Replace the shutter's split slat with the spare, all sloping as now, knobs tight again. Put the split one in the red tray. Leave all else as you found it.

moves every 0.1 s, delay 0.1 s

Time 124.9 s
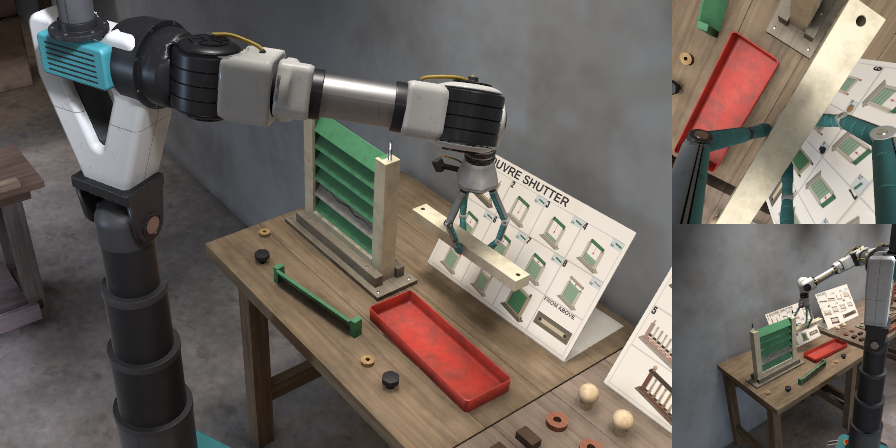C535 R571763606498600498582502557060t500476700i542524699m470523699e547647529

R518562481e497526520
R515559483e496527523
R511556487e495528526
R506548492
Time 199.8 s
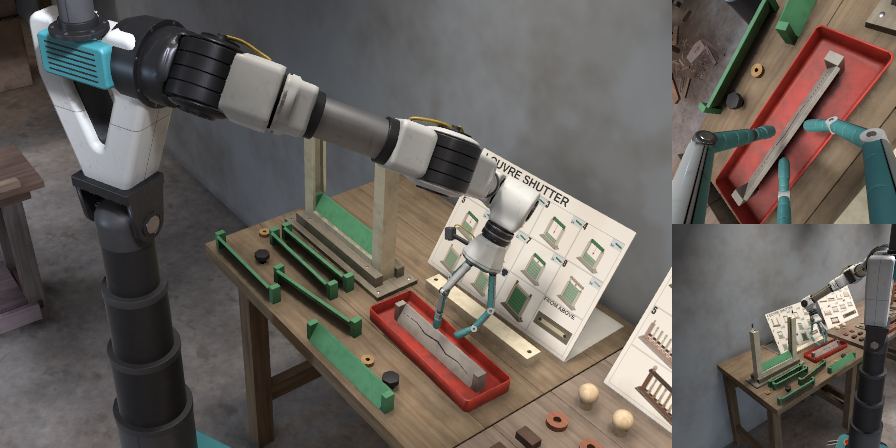C535 R556788578456586475566550556044t500481699i529517699m472516699e542670537

R453485514532449496500t500501500i499499500m501499500e502475453
R448487515530446495500t500505498i496497498m505497498e500478460
R447488516528444493500t500499500i497498500m503498500
R446491516525442491500t500501500i496498500m504498500
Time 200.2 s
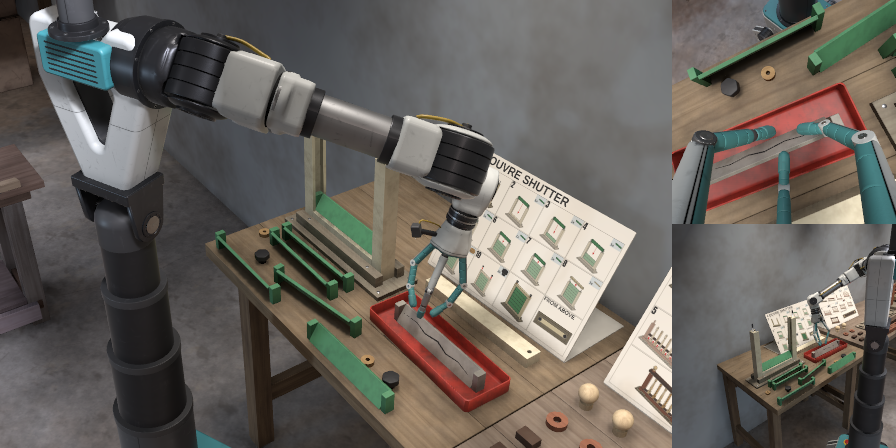C535 R544784583471595485524522595032t500482699i522513699m479512699e543661521

R447493516523442489500t500503500i495497499m505497499
R446495516520441487500t500499500i500500501m500500501
R447497515518441486500t500497501i499500501m499500501
R446500516515441483500m498501501
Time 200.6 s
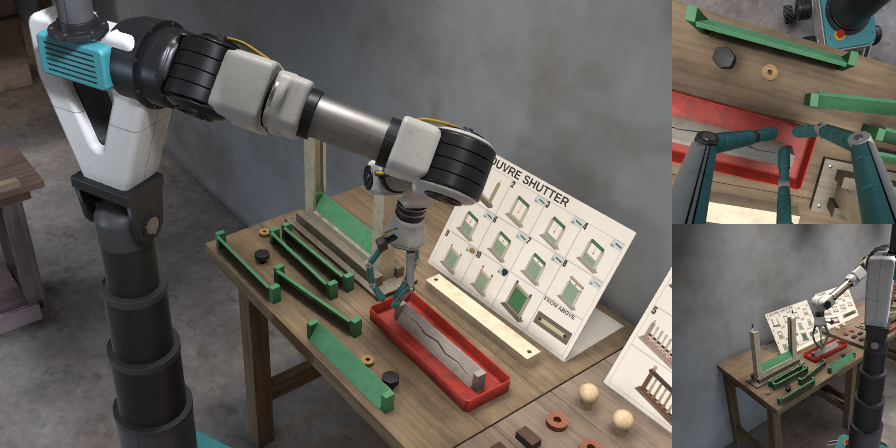C535 R529782589489599498460497592021t500485699i516509698m485509698e542659514

R447503516513441481500
R447506516510441479500e495525512
R448508516507441477500
R448510516504442475500
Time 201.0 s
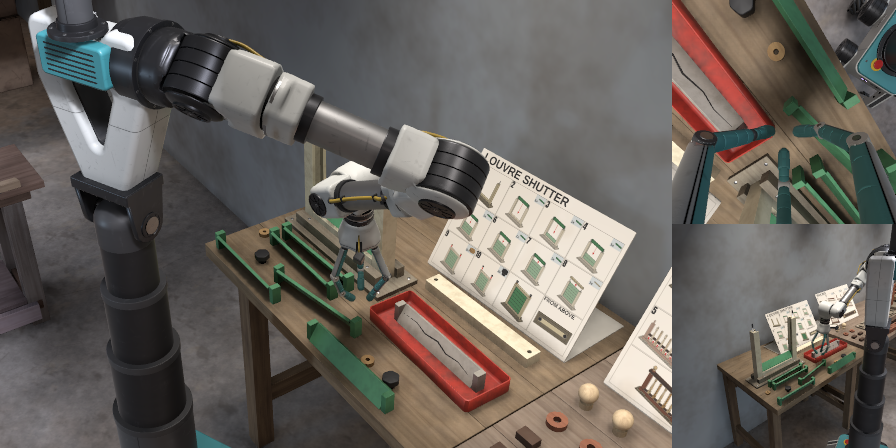C535 R513783595507599512411501545026t500480700i517510700m483510700e540665515

R449511516502443472500
R449512516499444470500
R450512516497446469500e482546546
R457510514496455473500
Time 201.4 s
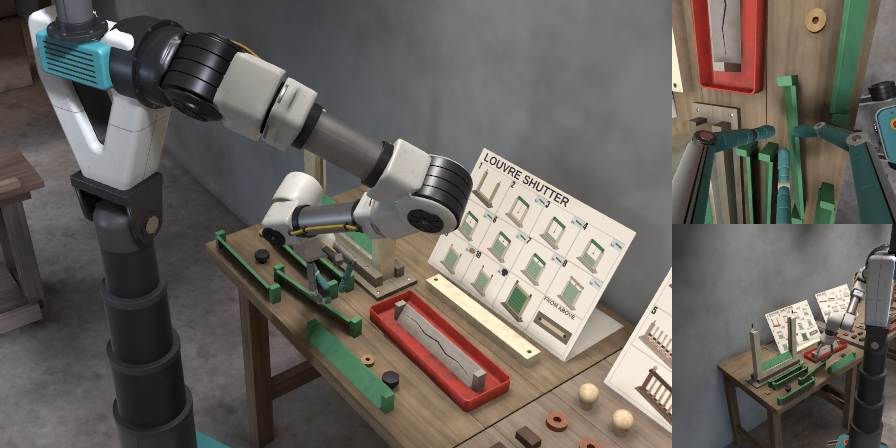C535 R497787601524594524406529482026t500480700i516510700m483510699e536679525

R466508511496466478500
R479504506497479486500
hold
hold
